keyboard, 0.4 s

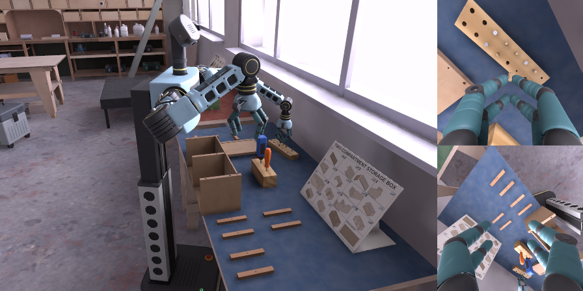R 95 414 975, 6 100 2, -88 4 47, 60, tips 19 -38 131, 19 38 131, -19 38 131, -19 -39 131. L 375 782 1715, -1 100 3, 92 2 -40, 3, tips 18 10 132, 19 -10 132, -19 -6 131, -19 7 130. Base. Camera 1735, 0 43 90, 100 1 0

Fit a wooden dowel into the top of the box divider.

R> s1 x1 L> a43 r73 s61 i5 e7 j11 x3 index -1 0 0
